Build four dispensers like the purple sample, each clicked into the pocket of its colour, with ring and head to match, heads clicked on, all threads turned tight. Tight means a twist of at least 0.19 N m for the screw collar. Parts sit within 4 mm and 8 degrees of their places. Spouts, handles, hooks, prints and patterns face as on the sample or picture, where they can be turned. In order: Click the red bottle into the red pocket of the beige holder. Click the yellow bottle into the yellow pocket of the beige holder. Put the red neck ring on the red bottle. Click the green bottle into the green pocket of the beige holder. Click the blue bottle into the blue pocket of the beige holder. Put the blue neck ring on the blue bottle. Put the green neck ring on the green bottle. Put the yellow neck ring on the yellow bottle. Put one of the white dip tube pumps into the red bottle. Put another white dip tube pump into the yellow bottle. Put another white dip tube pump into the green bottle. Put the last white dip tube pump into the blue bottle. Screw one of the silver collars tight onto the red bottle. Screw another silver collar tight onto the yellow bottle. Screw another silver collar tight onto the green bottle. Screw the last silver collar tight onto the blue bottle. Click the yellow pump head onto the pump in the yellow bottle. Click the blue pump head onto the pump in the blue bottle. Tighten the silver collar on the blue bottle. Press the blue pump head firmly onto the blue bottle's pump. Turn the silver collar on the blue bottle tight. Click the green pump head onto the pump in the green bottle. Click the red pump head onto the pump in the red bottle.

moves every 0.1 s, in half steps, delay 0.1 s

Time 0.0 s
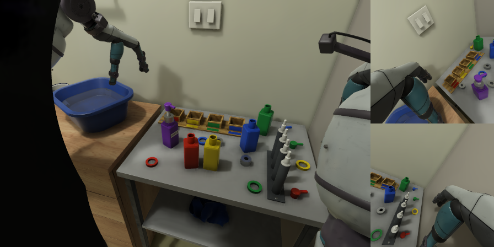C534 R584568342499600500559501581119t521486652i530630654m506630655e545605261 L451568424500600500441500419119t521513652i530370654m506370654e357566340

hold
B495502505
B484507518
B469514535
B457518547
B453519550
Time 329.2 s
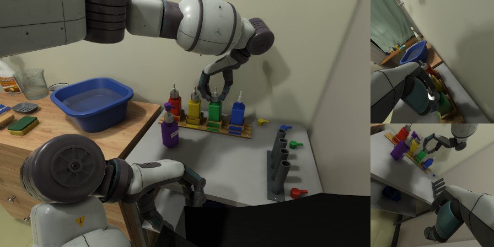C534 R496601312534592483568488573050t522523654i530593655m506593654e487626220 L528594432500600500595500469028t521467654i530418655m506419655e453514378

L500500500500546500500m500506500
L502500499500576500500m500506500e432468524
L502498499502598499500t500495499i500504499m500501499
L501498497501608497500t500488498i500508498m500500499e397458527
L501498497499610498500t501482496i500512497m500501498
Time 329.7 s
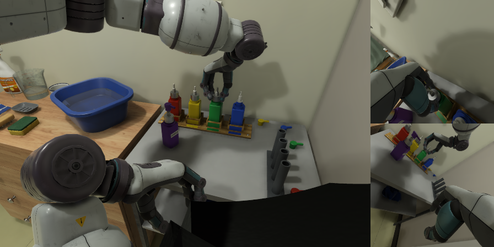C534 R496601312534592483568488573050t522523654i530593655m506593654e487626220 L528594432500600500555500417025t522466653i529418655m506425654e436507383

L501498497499612498500t501482496i500512497m500504498e389470517
L500502496499612498500i500513497
L500498496501610497500t502484496e395486508
L501498497500602496500
L501498497498596496500i499514496e431484499
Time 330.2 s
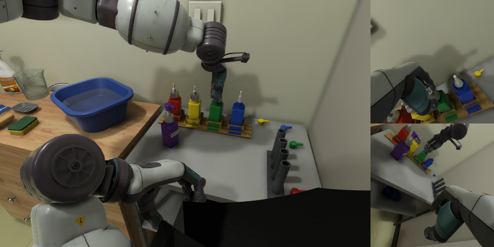C534 R495601312534592483568488573050t522523654i530593655m506593654e487626220 L528594431499600500463500407022t521464653i530417655m505426653e411502386

L501498497498584496500e453480498
L501498497498568496500
L501500497497558499500
L500500500497554499500
L500498500499554498500
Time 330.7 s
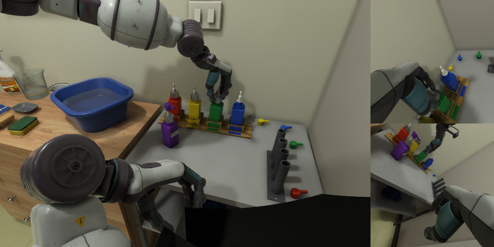C534 R496601312534592483568488573050t522523654i530593655m506593654e487626220 L529594430499600500416499446022t521464653i529418655m505426653e404500386

L500498500499554498500
L500498500499554498500e491560500
L500500500499552498500e495582498
L500500500500554500500t504484496e505596496
L499500498498564501500
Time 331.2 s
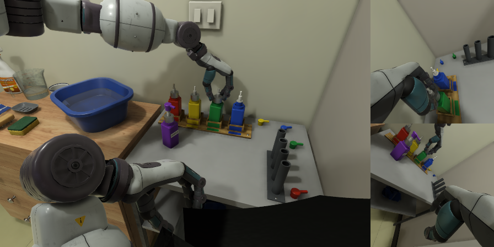C534 R496601312534592483568488573050t522523654i530593655m506593654e487626219 L529594430500600500401500485022t521464653i529418655m505426653e402512386

L499500498500564500500
L502500499500542500500
hold
hold
L499500498500500500500
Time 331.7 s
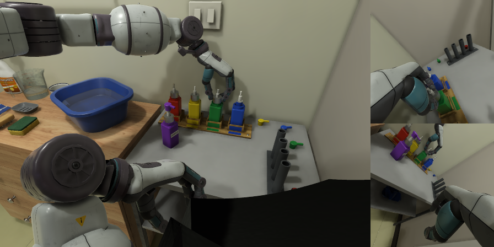C534 R496601312534592483568488573050t522523654i530593655m506593654e487626220 L529594430500600500402500521022t522464653i529418655m505427653e408524385

Lm501501500
Lt502489497i500510497m500501500
Lt500497499i500503499m500501500
L500500500500498500500t500501500i500499500m499500500
L500500500500492500500m500499500
L500500500500482500500t500501500i500499500m500498500
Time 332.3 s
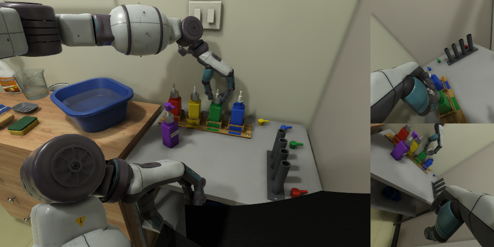C534 R496601312534592483568488573050t522523654i530593655m506593654e487626220 L529594430500600500402500520024t521466653i530416655m505426653e408524385

L498500501500464500500i500499500e473466504
L498500501500446500500t500503500i500497500m500496500
L498498501500438500500t501503500i500497500m500496500
L499500498500440500500
L500500500502442499500t500501500i499500500m500499500e495436503
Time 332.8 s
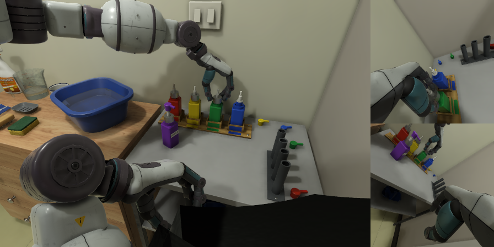C534 R496601312534592483568488573050t522523654i530593655m506593654e487626220 L529594430499600499403499475032t522469653i530413655m505421653e401514386

L503500501502444499500i500501500e505434502
L501498502500444500500
L499502498500440500500t500499500i500501500
L498500501500438500500e518486500
L499500503500434500500
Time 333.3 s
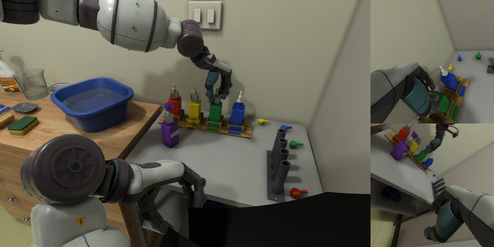C534 R496601312534592483568488573050t522523654i530593655m506593654e487626220 L529594430500600499425499434031t522469653i529414655m505421653e402504386

L500500504501422502500
L501504502501410502500e558504501
L501502502501402502500
L501500502501396502500e596506497
L499502503500394504500m500496500
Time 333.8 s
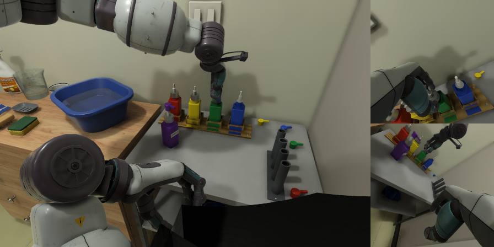C534 R496601312534592483568488573050t522523654i530593655m506593654e487626220 L528595431502600499500499400031t522469653i529414655m505421653e418505386

L499502503500392504500m500495501e610520485
L498504501500392504500
L498500501500394504500e610532475
L497504499497406504500
L497502499497420504500
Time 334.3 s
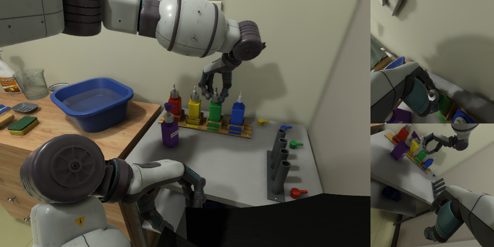C534 R496601312534592483568488573050t522523654i530593655m506593654e487626220 L528594432502600501575499434033t522469653i529414655m505416654e439511383

L496506497497450504500
hold
hold
hold
L502500499i501504500m501503500
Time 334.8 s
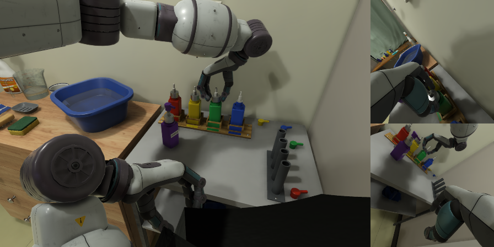C534 R496601312534592483568488573050t522523654i530593655m506593654e487626220 L528595432500600500591500459034t521470653i529414655m505416654e450516379

Li501506500m501505500
L503500501500506500500i501506500e498490501
L500500500500518500500i500506500m500505500
L500498500500546500500i500501500m500504500
L501500497500574500500m500504500e433472523
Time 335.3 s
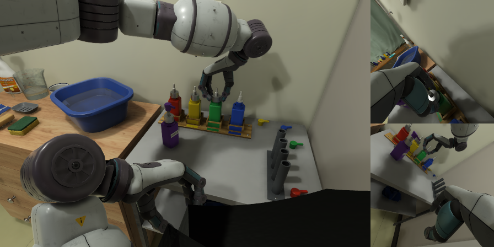C534 R496601312534592483568488573050t522523654i530593655m506593654e487626219 L528595432500600500584500445028t521470653i530420655m506423654e446514380

L499498498500594500500m500505500
L499498498500602500500t500495500i500505499m500500499e396464523
L501498497501606497500t500489498i500510498m500501499
L503498496501606497500t501482496i499514496m500502498e391474514
L500500496499606498500t501482495m500504499
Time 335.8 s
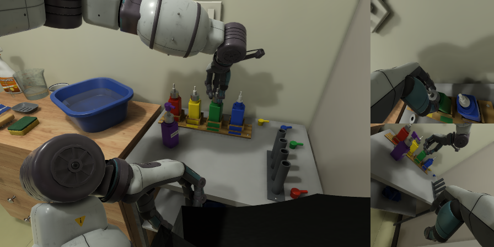C534 R496601312534592483568488573050t522523654i530593655m506593654e487626220 L528595432499600500519500402025t521468653i530421655m506425654e428507385

L500498496499606498500t502481495i499515495m500505498e401486505
L500500496498598496500
L500498496498590496500e436484500
L500498496498580496500t502483496e457478498
L500498496496570497500
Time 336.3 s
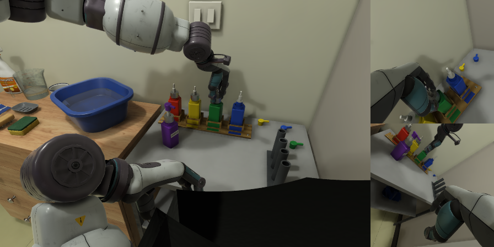C534 R495601312534592483568488573050t522523654i530593655m506593654e487626220 L528595431499600501433500426023t521467653i530421655m506426653e405502386

L499498494497560499500
L500498496499556498500
L500498496499556498500
L500498496497554499500
L500498496497552499500e496570500
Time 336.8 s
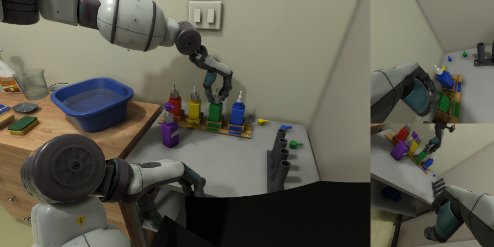C534 R496601312534592483568488573050t522523654i530593655m506593654e487626220 L529595431500600501407500464023t520467653i530421655m506425653e402504386

L500498496497554499500e497590495
L498498496497560499500e514596493
L498498496498566501500
L500498496500552500500
L502498495
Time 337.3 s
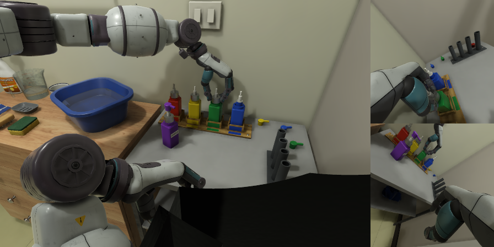C534 R496601312534592483568488573050t522523654i530593655m506593654e487626220 L528595431500600500401500515023t520467653i530421655m506426653e405524385

L500498496498506501500
hold
hold
L500500500500500500500t504482495i500515496m500504499
hold
hold
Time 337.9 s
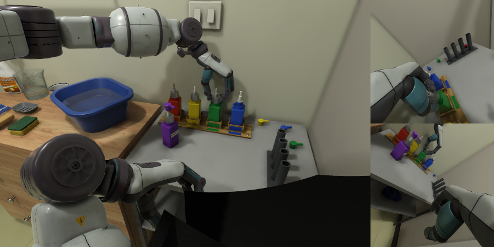C534 R496601312534592483568488573050t522523654i530593655m506593654e487626220 L529595431501600500402500522023t521467653i530421655m506426653e407526385

hold
hold
L500500500500500500500
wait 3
L499500498t502489498i499509498m500502500
L500498496499496503500t500498500i500502500m500501500
L500498496499490503500t500501500i500499500m500499500
L500498496500482500500
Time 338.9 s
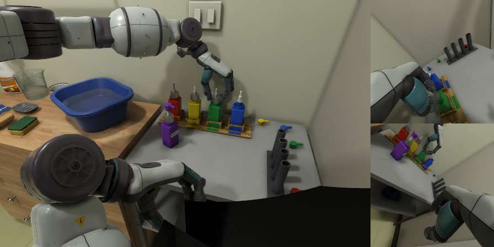C534 R496601312534592483568488573050t522523654i530593655m506593654e487626220 L529595431500600500402500521024t520468653i530421656m505426654e407526385

L500498496500464500500t501500500i500499500m500499500e474454506
L501498497500446500500t501500500i500498500m500499500e475410508
L500496500500438500500t501503500i500496500m500496500e486386507
L500500500500442500500t501503499i500494499m500490499
L498502501500446500500m501489499e504422500
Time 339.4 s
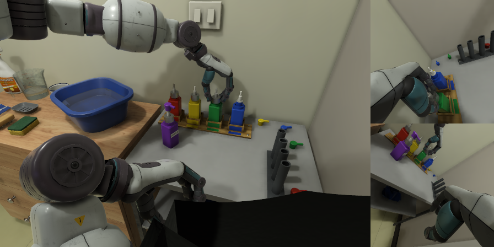C534 R496601312534592483568488573050t522523654i530593655m506593654e487626220 L529595430500600500402500481031t521472654i530418655m505423654e403507386

L498500501500448500500t501500500i500498500m501494501
L499496503500448500500t500498500e510456498
L500500500500446500500t500496500m500501501
L501500502502444499500
L503500501502444499500i500500499
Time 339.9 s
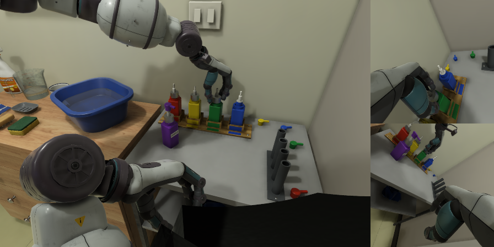C534 R496601312534592483568488573050t522523654i530593655m506593654e487626220 L528595430500600499419499442036t521471653i530415655m506415655e405497386

L501500502500438500500
L501500502501424502500e542500500
L500502500501410502500e568496499
L503498501501398502500
L501500502499392503500e599512493
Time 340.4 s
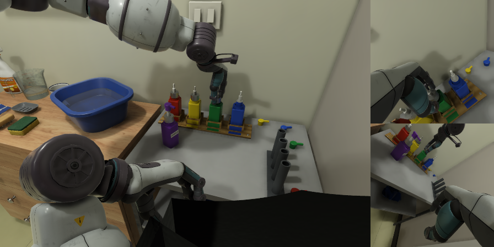C534 R495601312535592483568488573050t522523654i530593655m506593654e487626220 L528595431501600499468500405034t521470653i530415654m506415655e413497386

L500502500499390503500
L498502501499390503500e612526484
L498502501497390504500
L498500501498392505500e609538473
L499504498498402505500
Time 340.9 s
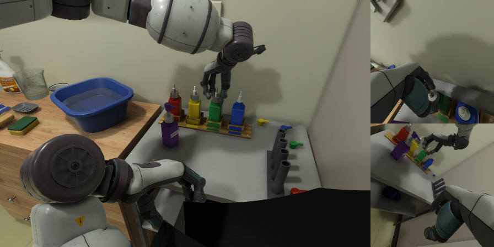C534 R496601312534592483568488573050t522523654i530593655m506593654e487626220 L528594432502600500568498426034t521470653i530415654m506415655e443505382

L501502497497418504500
L498504496497448504500
hold
hold
hold
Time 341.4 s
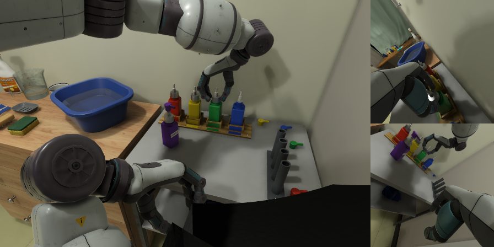C534 R496601312534592483568488573050t522523654i530593655m506593654e487626220 L528595432500600500594500467034t521470653i530415654m506415655e454511378

L499500498500500500500
hold
L500500500
Lm500502500
Lt500496500i500504500m500505500
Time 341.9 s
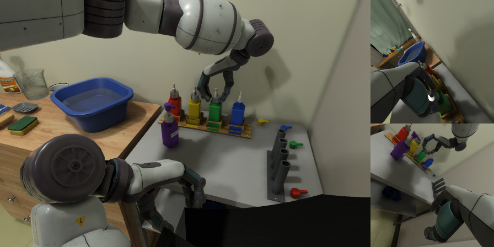C534 R496601312534592483568488573050t522523654i530593655m506593654e487626220 L528595432500600500594500467034t521470653i530415654m506415655e453511378

L500500500500502500500m500505500
L500500500500508500500m500505500e495490503
L500500500500518500500t500502500i500499500m500505500e486484507
L500500500500544500500m500505500
L501500497500572500500m500505500
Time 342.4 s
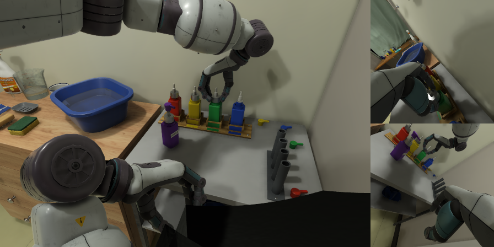C534 R496601312534592483568488573050t522523654i530593655m506593654e487626220 L528595432500600500592500461028t521468653i530417654m506421655e452509379

L499498498502580499500m500505500e428460521
L499498498501576497500m500505500
L502498499499568498500m500505500
L502500499499562498500m500506499e440482513
L502500499499558498500i500499500m500506499
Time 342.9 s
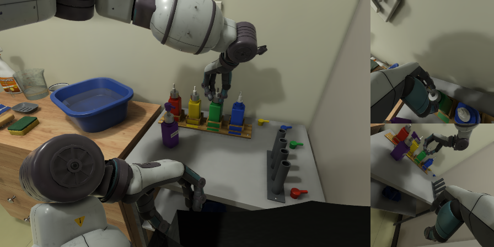C534 R495601312534592483568488573050t522523654i530593655m506593654e487626220 L528595431500600500551500414026t521469653i530416654m506429655e436502383

L502500499499556498500m500502500e446480508
L501500497501554497500t501491499i499505499m500501499
L501498497501554497500t502483497i499511498m500503498
L502500499499556498500t502477494i499515496m500506496
L503500501499556498500t501484496i500512497m500505498e451492503
